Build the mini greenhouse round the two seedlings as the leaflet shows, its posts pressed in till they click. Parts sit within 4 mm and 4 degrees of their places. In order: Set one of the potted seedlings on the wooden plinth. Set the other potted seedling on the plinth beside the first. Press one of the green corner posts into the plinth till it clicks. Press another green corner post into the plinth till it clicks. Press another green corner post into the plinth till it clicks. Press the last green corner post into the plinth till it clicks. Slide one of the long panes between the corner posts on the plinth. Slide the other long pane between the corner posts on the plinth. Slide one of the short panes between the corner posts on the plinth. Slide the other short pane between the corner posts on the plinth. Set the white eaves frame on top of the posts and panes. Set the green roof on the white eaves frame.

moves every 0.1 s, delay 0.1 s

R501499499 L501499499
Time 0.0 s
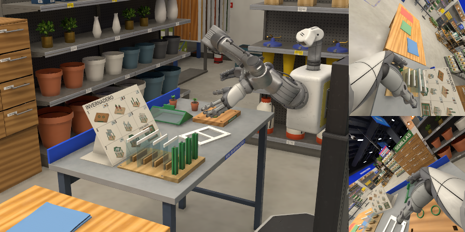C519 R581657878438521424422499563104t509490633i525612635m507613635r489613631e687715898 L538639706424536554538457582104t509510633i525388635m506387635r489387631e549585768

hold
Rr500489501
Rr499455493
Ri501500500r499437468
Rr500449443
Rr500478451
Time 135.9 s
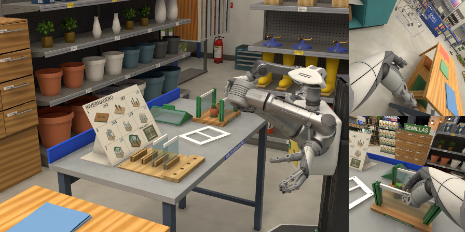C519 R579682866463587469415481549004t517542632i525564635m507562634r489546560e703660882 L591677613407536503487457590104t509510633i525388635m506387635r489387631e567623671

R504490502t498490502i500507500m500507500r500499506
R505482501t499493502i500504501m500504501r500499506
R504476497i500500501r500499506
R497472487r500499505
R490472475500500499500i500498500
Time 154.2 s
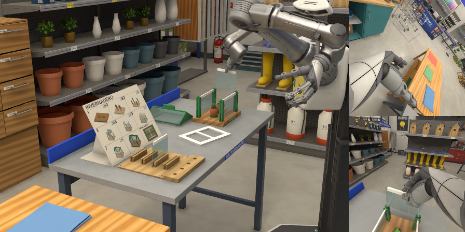C519 R577651893462584538552485584000t518545631i524560634m507560633r489546560e642571894 L591599613407536503487457590104t509510633i525388635m506387635r489387631e567545670

R502501498t501543471
R501500499499500499500t501543471
R499500500498500497500t501543471
R497500501498500497500t501543471
R497500502498500496500t501543472
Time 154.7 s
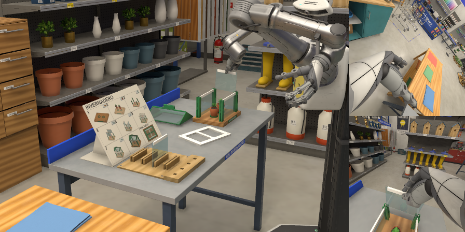C519 R577652894465586536552485584000t518545631i524560634m507560633r489546560e641571894 L591599613407536503487457590104t509510633i525388635m506387635r489387631e567545670

R498501502498500497500t501543472
R499503501t501543472
R500503499t501543471e493496498
Rt501543471
Rt501543471
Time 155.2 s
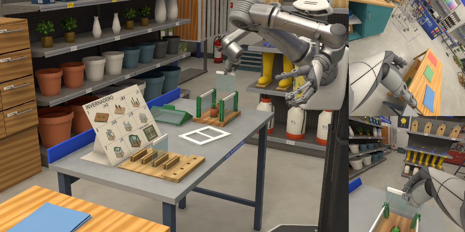C519 R576654894467588535551486585000t518545631i524560634m507559633r489546560e640570893 L591599613407536503487457590104t509510633i525388635m506387635r489387631e567545670

Rt501543471
Rt501543471
R501500500t501543471
R501505500t501543471
R501512499t501543471
R501520499t501543471
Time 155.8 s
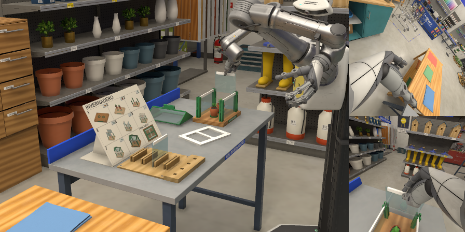C519 R576656894467588535551486585000t518545631i524560634m507559633r489546560e639570893 L591599613407536503487457590104t509510633i525388635m506387635r489387631e567545670

R501527499t501543471
R501531500500500499500t501543471m498477484e478511499
R501532500t501543471
R501530499t501543471
R502526499t501543472
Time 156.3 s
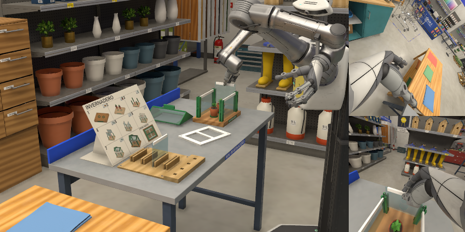C519 R576672894468588535551485585000t518545631i524560634m506559632r489546560e628574892 L591599613407536503487457590104t509510633i525388635m506387635r489387631e567545670

R502520499t501543472
R502513499t501543471
R501507499t501543471
R501503499t501543472
Rt501543472
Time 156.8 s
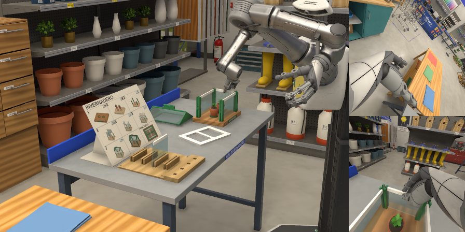C519 R576681894468588535551485585000t518545631i524560634m506559632r489546560e621579891 L591599613407536503487457590104t509510633i525388635m506387635r489387631e567545670

Rt501543471
Rt501543471
Rt500543471
Rt500543471
Rt500543471
Rt499526487i498484493m499486492
Rt500503499i500498499m500498499
R501498499t500499500i499501500m501500500
R502495498i499501500m501501500
R504489495500499500500i499501500
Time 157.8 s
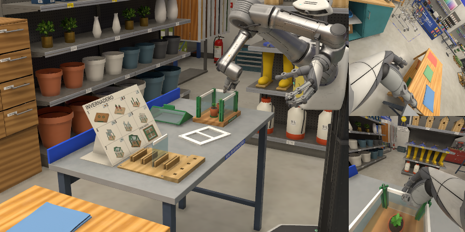C519 R576681894468588535551485585003t517542632i525562634m507561633r489546560e621579891 L591599613407536503487457590104t509510633i525388635m506387635r489387631e567545670

R505482490500498500500t500500499m500501499
R502477483500497500500t500497499i500504499m499504499
R495476473500494500500t499496500i500503500r500500501
R488479465500491500500t499493502i501503501m500504502r500498505e485490492
R482483459500489500500i501502501r500499506e473491487
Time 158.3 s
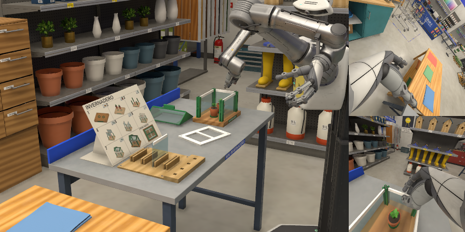C519 R575671885465588532545485588010t517539631i524565634m506565632r489546561e624575891 L592599613407536503487457590104t509510633i525388635m506387635r489387631e567545670

R478487455500488500500t499495502i501502501m501502502r500499506e465494484
R477490453500488500500i500502501r500499505e461496481
R477493452499487500500r500499504e460497477
R477494452499487500500t500499501i500501500m500501501r500499503e461497475
R477495453500487500500e462498474
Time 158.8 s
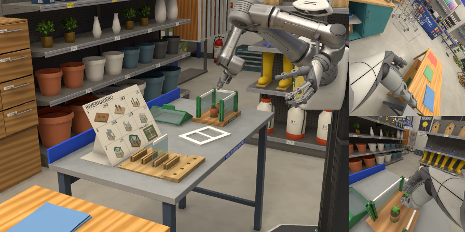C519 R562665860459588523523486596019t516533634i525568636m507568635r489544570e606572882 L591599613407536503487457590104t509510633i525388635m506387635r489387631e567545670

R477495453500487500500m500501500e464499472
R476496452499487500500e466499470
R476497452499487500500e468499469
R477497452499487500500e471500469
R477497453499487501500e474500470
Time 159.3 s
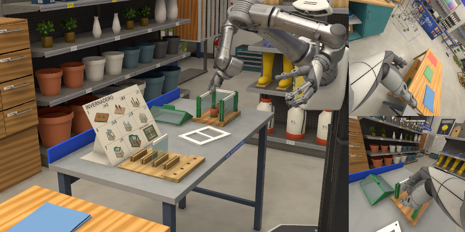C519 R547663831455589512497486599020t516532634i525569635m507569635r489543571e583571863 L591600612407536503487457589104t509510633i525388635m506387635r489387631e567545670

R477498453499487501500e475500467
R476498453499487500500
R476498453499487500500
R476498453499486500500
R476499453500486501500
